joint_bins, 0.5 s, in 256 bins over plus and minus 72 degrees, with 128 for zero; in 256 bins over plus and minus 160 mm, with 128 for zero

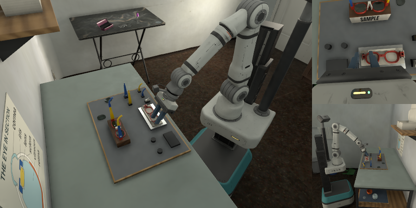R joints 23 1 131 2 16 -2, 486 -183 59, 49 -20 -85, -39 -92 0, 30. Torso joints 318. Base. Camera 987 247 741, -57 -48 -67, -65 76 0

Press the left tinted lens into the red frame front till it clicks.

149 136 105 160 159 63 106 128 128 128 128
